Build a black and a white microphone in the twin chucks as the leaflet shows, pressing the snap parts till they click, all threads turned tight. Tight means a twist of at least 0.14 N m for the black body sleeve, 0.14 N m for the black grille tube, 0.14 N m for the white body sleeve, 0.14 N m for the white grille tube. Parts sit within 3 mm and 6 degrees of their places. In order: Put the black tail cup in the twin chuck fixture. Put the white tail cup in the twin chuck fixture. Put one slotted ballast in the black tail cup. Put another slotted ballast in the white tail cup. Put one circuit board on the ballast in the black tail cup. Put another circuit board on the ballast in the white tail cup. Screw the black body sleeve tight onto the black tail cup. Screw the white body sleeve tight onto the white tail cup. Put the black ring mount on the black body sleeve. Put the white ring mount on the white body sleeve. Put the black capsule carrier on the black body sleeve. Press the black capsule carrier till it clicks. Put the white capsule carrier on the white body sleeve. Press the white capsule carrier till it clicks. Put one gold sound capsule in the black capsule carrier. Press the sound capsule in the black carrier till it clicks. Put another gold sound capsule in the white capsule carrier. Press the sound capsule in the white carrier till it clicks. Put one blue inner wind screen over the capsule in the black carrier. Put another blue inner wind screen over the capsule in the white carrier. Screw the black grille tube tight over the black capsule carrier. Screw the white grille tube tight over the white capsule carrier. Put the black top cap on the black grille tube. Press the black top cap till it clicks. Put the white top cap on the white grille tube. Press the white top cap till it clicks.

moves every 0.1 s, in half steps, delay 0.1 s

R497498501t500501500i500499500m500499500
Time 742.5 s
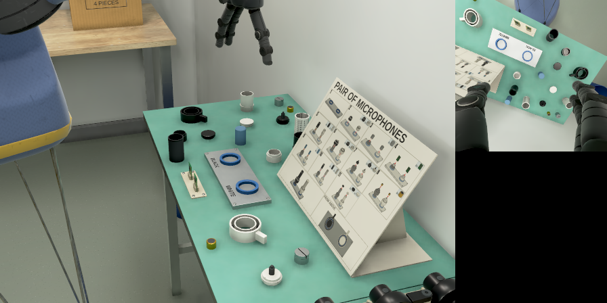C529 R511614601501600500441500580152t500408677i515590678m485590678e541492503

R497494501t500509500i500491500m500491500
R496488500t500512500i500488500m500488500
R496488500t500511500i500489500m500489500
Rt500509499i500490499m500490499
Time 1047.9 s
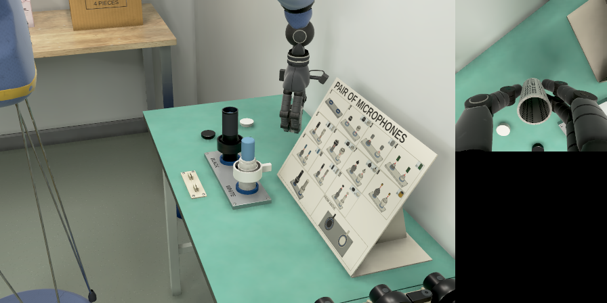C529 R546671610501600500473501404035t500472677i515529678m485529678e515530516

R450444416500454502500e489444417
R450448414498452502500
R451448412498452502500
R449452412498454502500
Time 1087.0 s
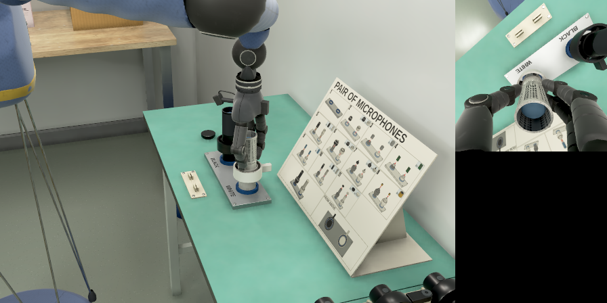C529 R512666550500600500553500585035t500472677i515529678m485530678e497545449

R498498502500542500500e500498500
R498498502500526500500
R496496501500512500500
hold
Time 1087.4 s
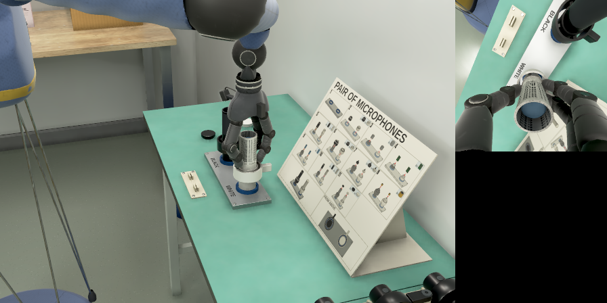C529 R512666550500600500574500567035t500472677i515529678m485530678e497545450

hold
Rm500499500
Rt500501500i500499500
Rt500499500i500501500m500501500
Rt500498500i500502500m500502500
Rt500496500i500504500m500504500
Ri500503500m500503500
Rt500496500m500501500
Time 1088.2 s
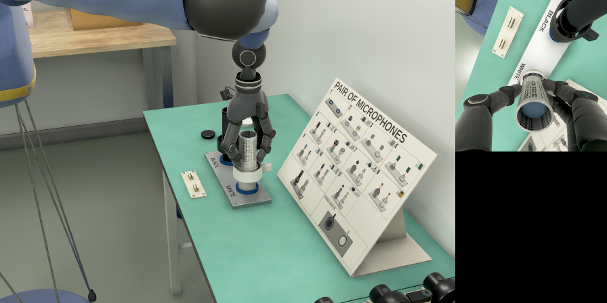C529 R511666550500600500574500567041t500469677i515532678m485533678e497545450

Rt500498500i500499500m500499500
R498498502500494500500
R500498500500460500500
R500496500500424500500
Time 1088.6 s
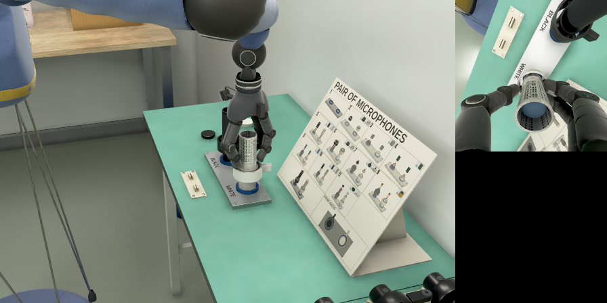C529 R512666550500600500570500571044t500466677i515532678m485533678e497545450

R500494500500408500500e502492502
R498494502500406498500
R498496502500406498500e500490498
R498498500500406500500
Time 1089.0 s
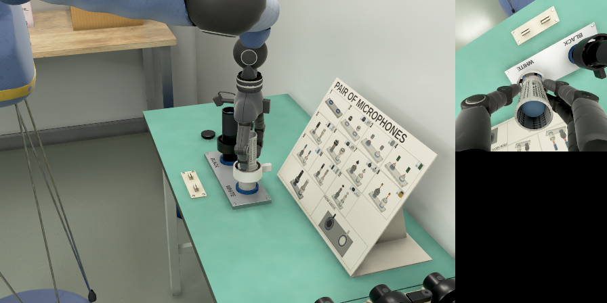C529 R512666550500600500509500600043t500466677i515532678m485532678e497543450

R500494502500406500500
R500494502500406500500e500492498
R500496502500406500500e502488502
R500498502500406500500
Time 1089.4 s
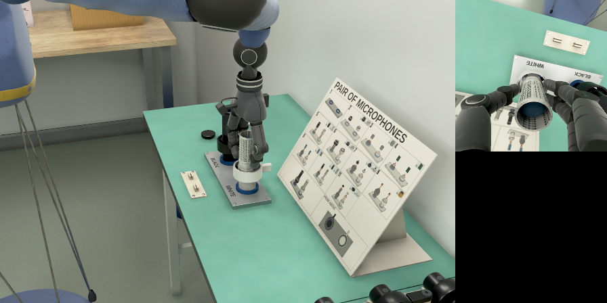C529 R512665550500600500441500581043t500466677i515532678m485532678e497540451

R498498502500404500500e502488502
R498498502500406500500
R497496504502406498500
R497498504502406498500e498492498
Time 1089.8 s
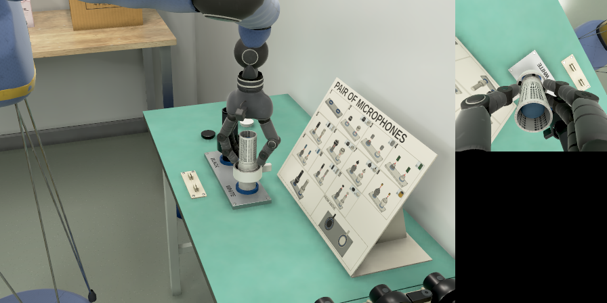C529 R513665550500600500402500522043t500466677i515532678m485532678e498538452

R498496502500404500500
R497496504500404500500
R497496504500406500500e502490502
R496498501500406498500
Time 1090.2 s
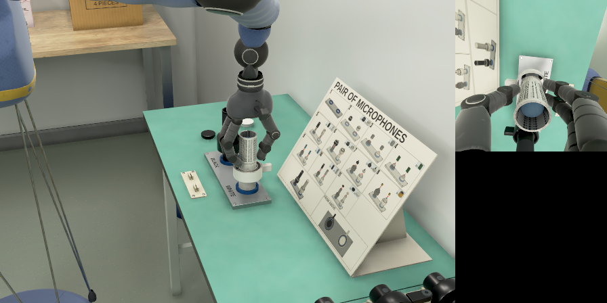C529 R513665551500600500413500451043t500466677i515532678m485532678e499536453

R496498501500406498500e500488500
R496498501500406500500
R498496502500406500500
R496496501502404500500e498492500
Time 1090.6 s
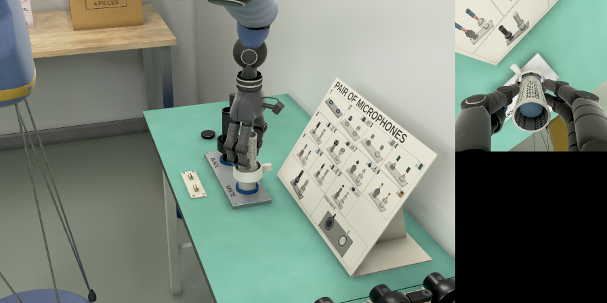C529 R512665551500600500466500406043t500466677i515532678m485532678e499533455

R496496501502406500500
R496496501500406500500e501488504
R496496501500404500500
R496498501500406500500e501488504
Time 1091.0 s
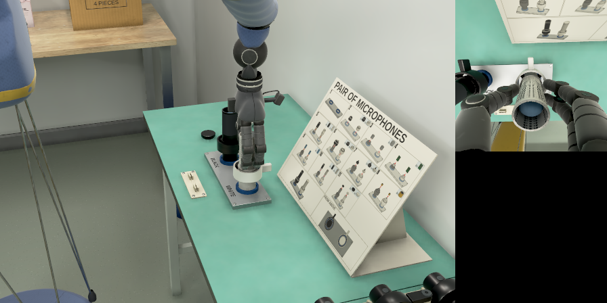C529 R512665551500600500537500407043t500466677i515532678m485532678e499530456

R496498499500406500500
R496496501502424498500
R496496501502460500500
R498498500500490500500
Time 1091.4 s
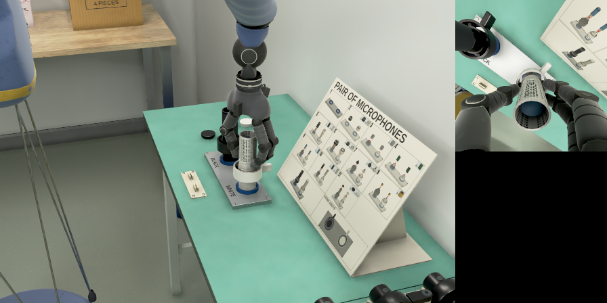C529 R512665551500600500584500445043t500466677i515532678m485532678e499528456

hold
hold
R498500502500540500500t500499500i500502500m500501500e500504500
R497504504498580500500
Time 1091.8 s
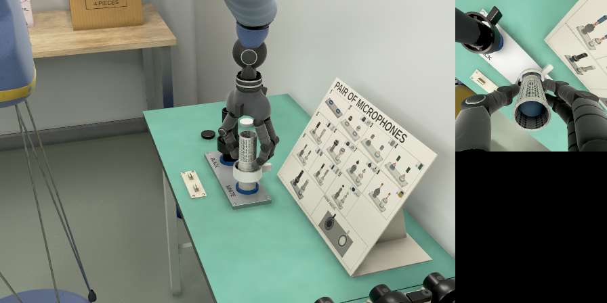C529 R512666551500600500582500443043t500466677i515532678m485532678e499528456

R497506504498596500500
R500506502500588500500
R500502502500554500500
Re500502500
